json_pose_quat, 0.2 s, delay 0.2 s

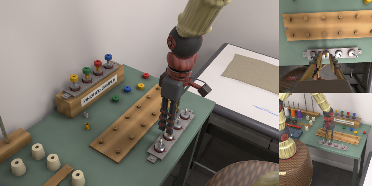R 370 -207 70, 0 0 -100, 3 -100 0, 26. Camera 147 349 623, 42 -68 -60, -82 -57 7
{"arm": {"position": [0.370, -0.207, 0.070], "rotation": [0.002, 1.000, 0.013, -0.001], "gripper": 0.026}}

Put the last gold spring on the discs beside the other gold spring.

{"arm": {"position": [0.437, -0.171, 0.085], "rotation": [0.002, 1.000, 0.014, -0.002]}}
